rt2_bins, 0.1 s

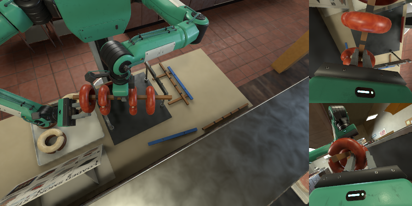R 552 -204 315, 41 84 35, 91 -33 -27, 32. L 573 -56 341, -1 -1 -100, -92 40 0, 13. Base. Camera 885 -121 864, -39 27 -88, 45 89 7

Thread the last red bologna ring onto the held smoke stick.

0 130 134 126 128 128 128 255 128 128 128 128 128 128 255 128 128 128
